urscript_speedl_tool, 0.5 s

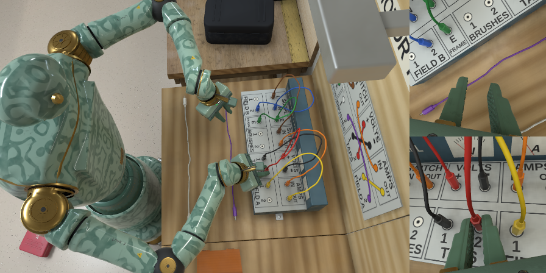R 115 1028 303, 67 70 24, 34 1 -94, 12. L -8 952 479, 34 94 -3, -65 21 -73, 26. Base. Camera 1109, -7 92 39, 100 8 0

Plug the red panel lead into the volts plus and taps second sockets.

speedl(in_tool([-0.019, 0.001, 0.020, -0.01, -0.01, -0.01]), a=5) # right
rq_move(255) # right
speedl(in_tool([0.000, 0.000, 0.000, 0.00, 0.00, 0.00]), a=5) # left
rq_move(195) # left
set_base([0.000, 0.000, 0.000])
